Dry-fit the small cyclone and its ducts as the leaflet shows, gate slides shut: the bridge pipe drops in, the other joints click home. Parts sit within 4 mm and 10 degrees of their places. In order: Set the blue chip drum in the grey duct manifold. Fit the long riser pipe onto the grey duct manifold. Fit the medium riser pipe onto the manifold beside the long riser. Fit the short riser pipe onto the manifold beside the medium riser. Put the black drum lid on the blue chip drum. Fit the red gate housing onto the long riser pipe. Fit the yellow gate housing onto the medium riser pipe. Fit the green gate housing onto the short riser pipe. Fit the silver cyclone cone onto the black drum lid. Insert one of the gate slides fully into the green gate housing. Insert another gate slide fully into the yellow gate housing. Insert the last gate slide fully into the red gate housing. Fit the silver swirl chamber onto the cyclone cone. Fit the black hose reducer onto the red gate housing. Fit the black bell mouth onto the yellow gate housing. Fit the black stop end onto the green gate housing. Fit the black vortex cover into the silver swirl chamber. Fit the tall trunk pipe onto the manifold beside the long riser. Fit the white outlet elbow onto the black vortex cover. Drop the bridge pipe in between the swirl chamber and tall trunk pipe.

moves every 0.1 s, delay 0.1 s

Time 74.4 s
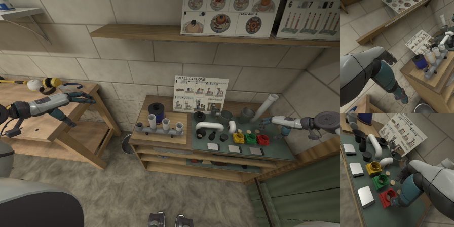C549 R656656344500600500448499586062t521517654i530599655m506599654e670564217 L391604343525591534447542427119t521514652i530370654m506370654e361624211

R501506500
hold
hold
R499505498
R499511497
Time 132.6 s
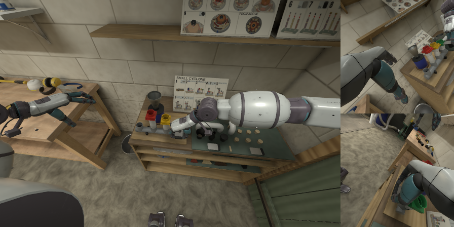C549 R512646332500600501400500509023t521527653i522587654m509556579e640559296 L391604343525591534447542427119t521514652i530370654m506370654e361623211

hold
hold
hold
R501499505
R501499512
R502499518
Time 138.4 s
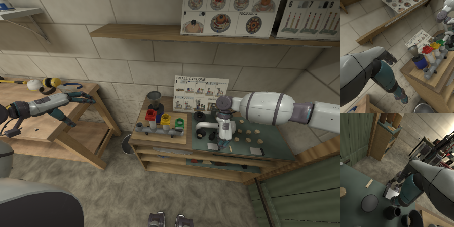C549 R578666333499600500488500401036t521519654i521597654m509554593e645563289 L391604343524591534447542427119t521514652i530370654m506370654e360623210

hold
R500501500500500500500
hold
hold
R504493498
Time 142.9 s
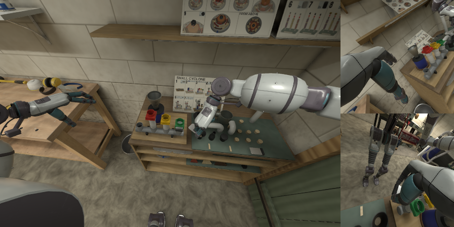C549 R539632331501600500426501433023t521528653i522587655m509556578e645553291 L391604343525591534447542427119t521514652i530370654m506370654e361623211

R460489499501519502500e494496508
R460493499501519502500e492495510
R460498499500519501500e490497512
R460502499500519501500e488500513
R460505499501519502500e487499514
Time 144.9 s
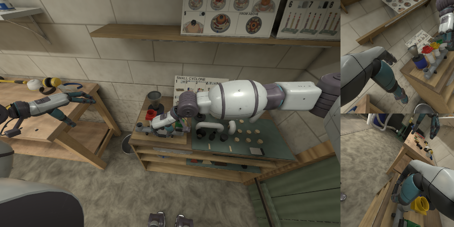C549 R489637330500600500401500511023t521528653i522587655m509556578e624554312 L391604343525591534447542427119t521514652i530370654m506370654e361623211

R503502509
R502502506501500501500
R500503502
R500503501
R500502501
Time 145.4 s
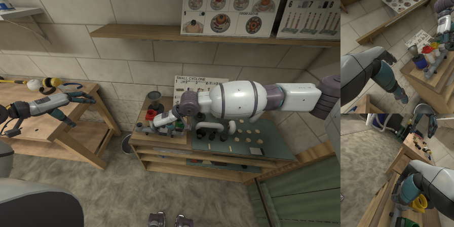C549 R490638333498600501401498511023t521528653i522587655m509556578e625555311 L391604343525591534447542427119t521514652i530370654m506370654e361623211

R500501502
R500501503
R500500504
R501500504
R501500503
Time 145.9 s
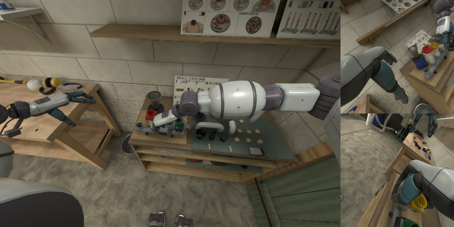C549 R490639334498600501401498511023t521528653i522587655m509556578e624555311 L391604343525591534447542427119t521514652i530370654m506370654e361623210

hold
hold
hold
R500499506
R501499512
R502499518e496495503
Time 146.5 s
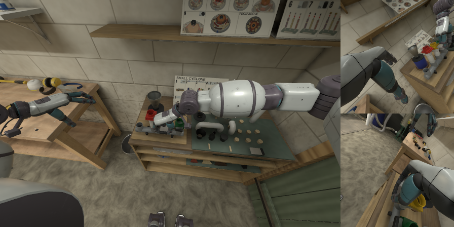C549 R490639337498600501401498511023t521528653i522587655m509556578e624555311 L391604343525591534447542427119t521514652i530370654m506370654e361623211

R502500520
R502500520
R502501517
R502500513
R501500510t501512498i502487497
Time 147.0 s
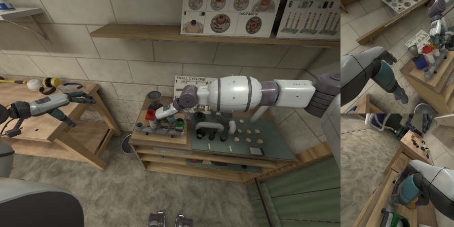C549 R491639346498600501401498511023t522528653i522587655m509556578e622554312 L391605343524591534447542427119t521514652i530370654m506370654e361623211

Rt500504499i500496499
R500500502t499500500i500501500
R500500502500500500500t499500500
Rt499500500i500501500
Rt500499500i500501500
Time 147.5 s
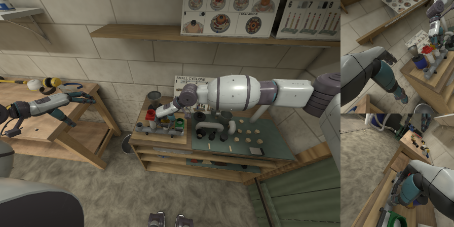C549 R491639348498600501401498511026t522526653i522589655m509556578e622555313 L391604343525591534447542427119t521514652i530370654m506370654e361624211

Rt500497500i500503500
Rt500493500i499506500m500499504
Rt499492500i499507500m500498509
Rt500496500m500498509
Ri500502500m500500509
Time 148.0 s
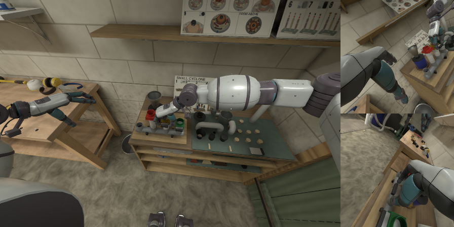C549 R491639348498600501401498511036t521519653i521596655m509554585e622555313 L391604343525591534447542427119t521514652i530370654m506370654e361624211

Rt500501500
Rm500501504
Rm500500502
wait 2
R500498494
R499496489
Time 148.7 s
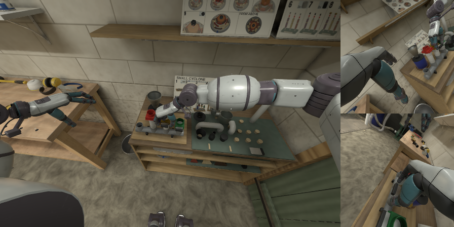C549 R491639348498600501401498511036t521519653i521597655m509554593e622555313 L391604343525591534447542427119t521514652i530370654m506370654e361624211

R499495487e502494499
R499494488
R501487492500499500500
R506480496500498500500
R522479498500493500500
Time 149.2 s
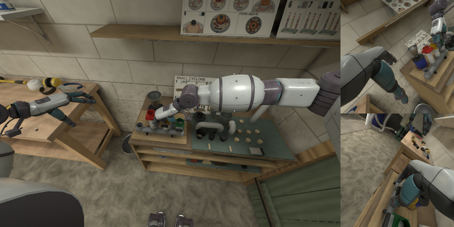C549 R491636343498600501401498510036t521519653i521597655m509554593e624552312 L391605343525591534447542427119t521514652i530370654m506370654e361624211

R539485496500489499500
R550493495499486500500e532500473
R554500494499484500500e531504470
R556505494499484499500e529507470
R555504495499484499500e526506470
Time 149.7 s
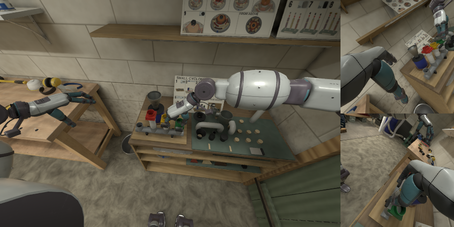C549 R510629340498600501400498491036t521519653i521597655m509554593e637550300 L391604343525591534447542427119t521514652i530370654m506370654e360624210

R555506495499484499500e523506473
R555504495499483499500e520503474
R556505494499483499500e518502476
R556504495499484499500e516499477
R556507494499484498500e514500479
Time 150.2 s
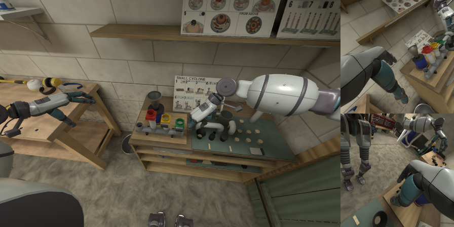C549 R539631337498600501407498462036t521519653i521597655m509554593e650553285 L391604343525591534447542427119t521514652i530370654m506370654e361624211

R555507495499484498500e512499481
R555510494499483498500e510500483
R555512494499484498500e509500484
R554514494499484498500e508500485
R554515494500484499500e507501487
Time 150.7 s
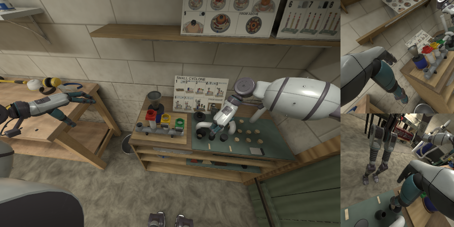C549 R567635334498600500422499438036t521519653i521597655m509554593e656553274 L391604343525591534447542427119t521514652i530370654m506370654e361624211

R553518495500484499500e506501488
R553519495500485498500e505502490
R552519495499485498500e504502491
R552521494499484498500e503503492
R552521494500484498500e503502492
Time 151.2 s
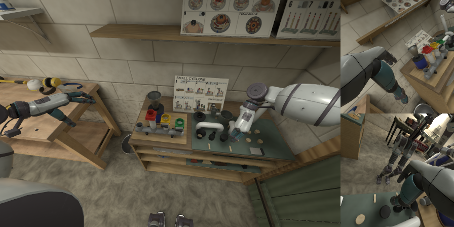C549 R595644331498600500442499419036t521519653i521597655m509554593e660554266 L391604343525591534447542427119t521514652i530370654m506370654e361623210

R552521495500485498500e503502493
R552522494500485498500e503503493
R552521494500485498500e503503493
R553520494500484499500e502502494
R552522495500485499500e502503495
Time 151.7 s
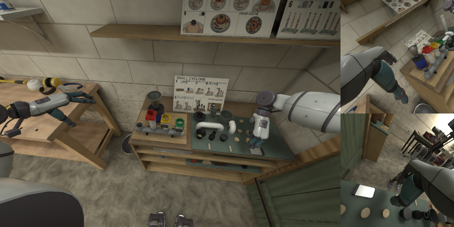C549 R621654329499600500466500406036t521519653i521597655m509554593e662555262 L391604343525591534447542427119t521514652i530370654m506370654e361623211

R548523495500486498500e501504496
R542526494500487498500e500506498
R528524497501491498500e499506500
R514522499e497507504
R504515499
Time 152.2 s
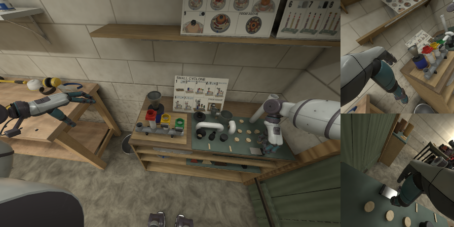C549 R643666326499600500488500401036t521519653i521597655m509554593e662557260 L391604343524591534447542427119t521514652i530370654m506370654e360623211

R501505500500499499500
R500501500
hold
R502501499
R508506497
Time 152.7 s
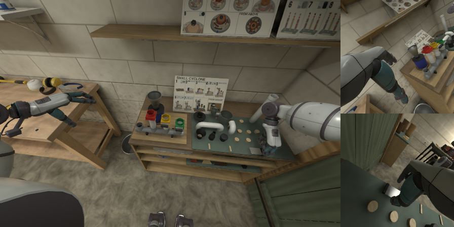C549 R645670327500600500490500401036t521519653i521597655m509554593e661559262 L391605343525591534447542427119t521514652i530370654m506370654e361624211

R514512495500501500500
R515519495
R513522496
R507520498
R503514499
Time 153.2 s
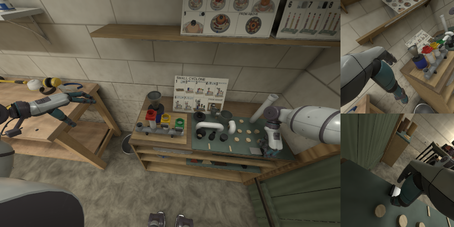C549 R650677325500600500489500401036t521519653i521597655m509554593e661562262 L391605343525591534447542427119t521514652i530370654m506370654e361624211

R500507500
hold
hold
Rt500502500i500498500
Rt500505500i500494500
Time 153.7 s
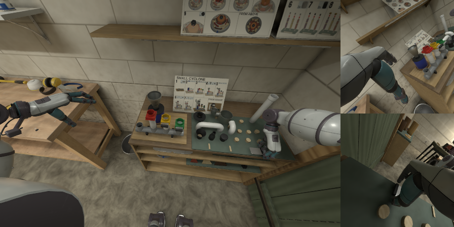C549 R651681324500600500489500401036t521519653i521597655m509554593e660563262 L391605343525591534447542427119t521514652i530370654m506370654e361624211

Rt500509500i501491500
Rt500511500i501490500
Rt500509500i501494500
Rt500500499i500498500
Rt500505498i501492498m500500499
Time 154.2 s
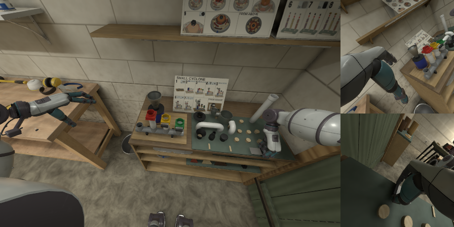C549 R651681324500600500489500401024t521527654i522589655m509554593e660563262 L391605343525591534447542427119t521514652i530370654m506370654e361624211

Rt501512497i502486497m500499496
Rt501517497i502483496
Rm500500496
Rm500500496
Rt502517497m500500496
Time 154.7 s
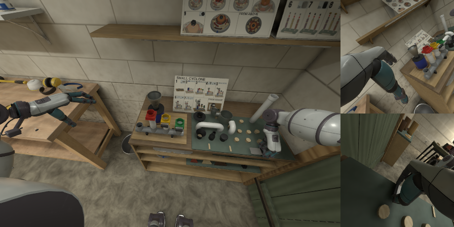C549 R651681324500600500489500401023t521527653i522587655m509554588e660563262 L391605343525591534447542427119t521514652i530370654m506370654e361624211

Rm500500496
R500499500
R500492500m500500496
R499483500e504490496
R495472500500502500500e506485493
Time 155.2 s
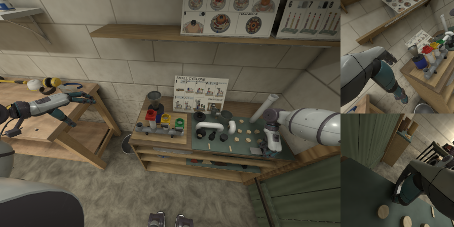C549 R651679324500600500489500401023t521527653i522587655m509554582e661563262 L391605343525591534447542427119t521514652i530370654m506370654e361624211

R487466501500503500500m500501498
R472467502500507500500
R458473502500510500500
R450478502499512501500
R447480503499513501500e498495505
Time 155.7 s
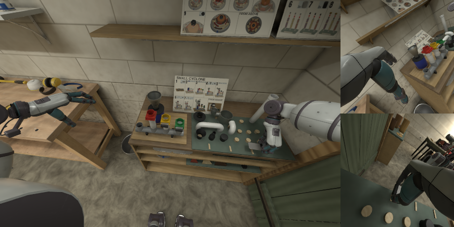C549 R638663324501600501478501402023t521527653i522587655m509555579e663557258 L391604343525591534447542427119t521514652i530370654m506370654e360623211

R447481503499513501500e498495507
R447480503500513501500e498496507
R447482501500513501500e498499506
R447480503500513502500e497498507
R447480502500513502500e496498509
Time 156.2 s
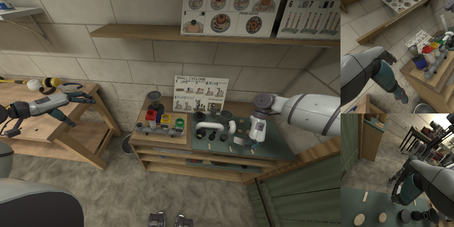C549 R610653326502600501456502410023t521527653i522587655m509555579e662555261 L391604343525591534447542427119t521514652i530370654m506370654e361623210

R447481502500513502500e496499510
R446481503500513501500e495499511
R446481503500513501500e494499513
R446481503500513502500e494499513
R446483502500514502500e493500514
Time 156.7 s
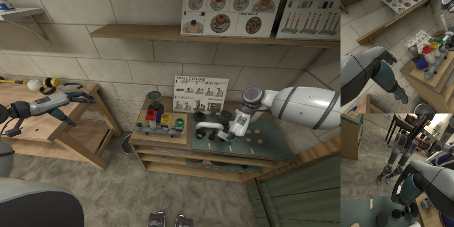C549 R583643327502600501437502423023t521527653i522587655m509555579e660554267 L391604343524591534447542427119t521514652i530370654m506370654e361624211

R446483502500514502500e492500516
R446484503500513502500e491499518
R445487502500513501500e489501520
R444487503500514501500e487500522
R444489503500514502500e486500523
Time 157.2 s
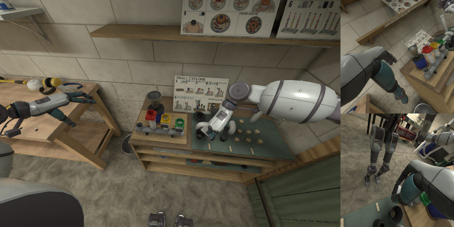C549 R555635328502600500420501440023t521527653i522587655m509555579e655553276 L391604343524591534447542427119t521514652i530370654m506370654e360623211

R444492503500514502500e484501524
R443493502501514502500e482502525
R443493503501514501500e480500527
R443495502501513501500e477500529
R443494503501513502500e475498529
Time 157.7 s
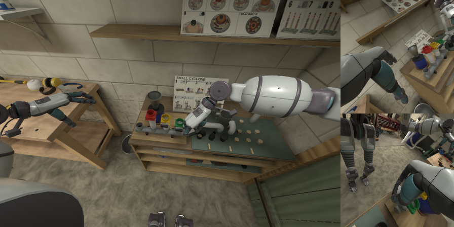C549 R526631329502600500408501461023t521527653i522587655m509555579e646553290 L391605343524591534447542427119t521514652i530370654m506370654e360623211

R443494502501514502500e473497530
R443495502500514502500e470497531
R443494502501514501500e467495532
R443493503501514501500e464493531
R442494502501514502500e461494531
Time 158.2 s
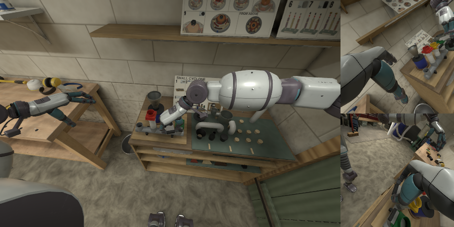C549 R497627330502600500401502485023t521527653i522587655m509555579e630550306 L391604343524591534447542427119t521514652i530370654m506370654e360623210

R443494502501514502500e459495530
R445495502501513501500e457497528
R449498502501512501500e458501524
R463507502501509501500e470507515
R480515501501505501500e483513508
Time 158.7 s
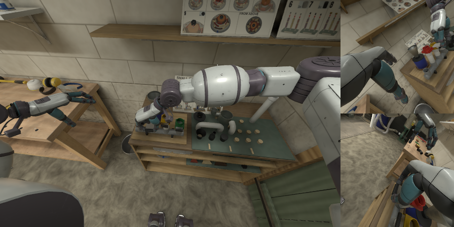C549 R470626331501600500400501508023t521527653i522587655m509555579e609548322 L391604343524591534447542427119t521514652i530370654m506370654e361623211

R493512500e494511502
Re499506500
hold
R499501500500500501500
hold
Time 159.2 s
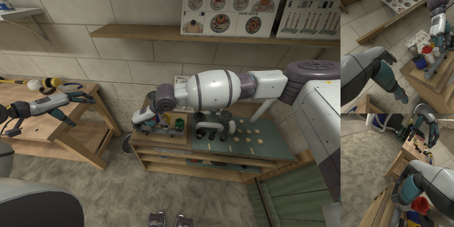C549 R467629331501600501401500510023t521527653i522587655m509555579e604551324 L391604343524591534447542427119t521514652i530370654m506370654e360624211

hold
R501501505
R502502509500501500500
R502503511
R501502509
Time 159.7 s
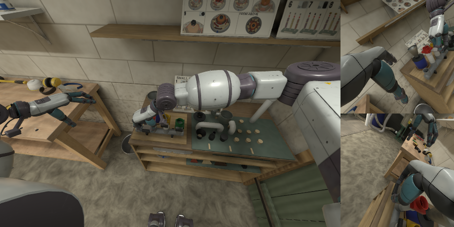C549 R467630334500600500401500511023t521527653i522587655m509555579e604552324 L391604343525591534447542427119t521514652i530370654m506370654e361624211

R501503506
R500503503500500499500
R500503501
R500502501
R501501502
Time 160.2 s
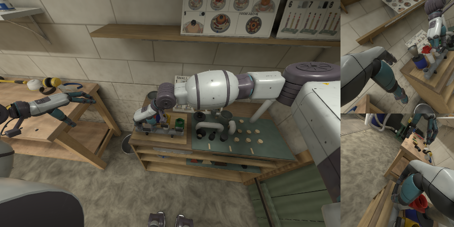C549 R467632336501600500401501511023t521527653i522587655m509555579e604553324 L391604343525591534447542427119t521514652i530370654m506370654e361624211

R501500503
R500499504
R500500504
hold
hold
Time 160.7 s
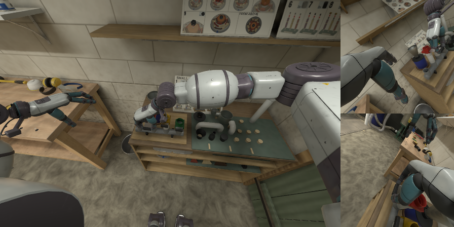C549 R468632338501600500401501511023t521527653i522587655m509555579e604553324 L391604343525591534447542427119t521514652i530370654m506370654e361624211

hold
R501500506e500497501
R502500512e499496501
R502500518e499497501
R502500520
R502500520
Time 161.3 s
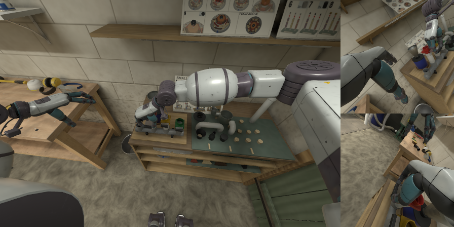C549 R468632342501600500401501511023t521527653i522587655m509555579e604552324 L391604343525591534447542427119t521514652i530370654m506370654e361623211

R502500517
R501500513
R501500510t502512498i502488498m500501499
Rt500504499i500496499m500501500
Rt499500500i500501500m500499500
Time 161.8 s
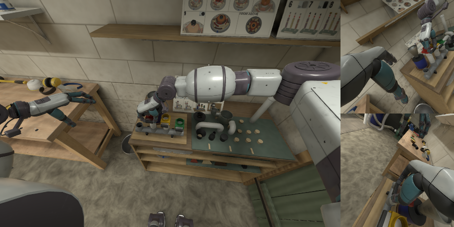C549 R469632350501600500401501511023t522527653i522587655m509555579e603552324 L391604343524591534447542427119t521514652i530370654m506370654e361623211

R501500502t499499500m500499501
Ri500501500
R500500501t500499500
Rt500497500i500502500
Rt500493500i499507500m500500504
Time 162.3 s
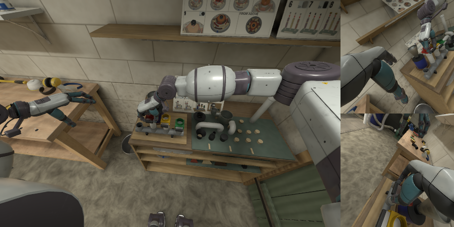C549 R469632351501600500401501511027t522525653i522589655m509555580e603552324 L391604343525591534447542427119t521514652i530370654m506370654e361623210

Ri499508500m500500507
Rt500497500i500505500m500499509
Ri500502500m500500507
Rm500500506
hold
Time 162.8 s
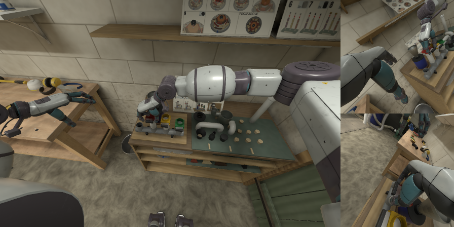C549 R469632351501600500401501511036t522519653i522597655m509554590e603552324 L391604343525591534447542427119t521514652i530370654m506370654e361623211

hold
R499498495
R499496489
R499495486e502494500
R499494488t500498500i500502500e502493500
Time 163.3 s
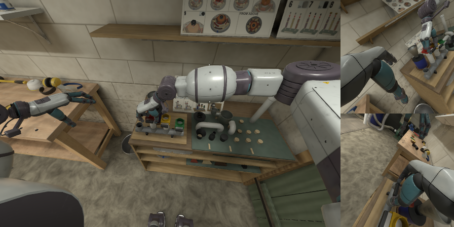C549 R469630348501600500401501511036t522519653i522597655m509554592e603552324 L391604343525591534447542427119t521514652i530370654m506370654e361623210

R500487493500501500500t500495500i500505500e503490499
R505477499500502500500t500492500i500508500e507486497
R518470506500506500500t500490500i500510500m500500501e519481491
R532470511499511500500t500489500i500511500e530481485
R544475515500515500500t500488500i500511500e539483478
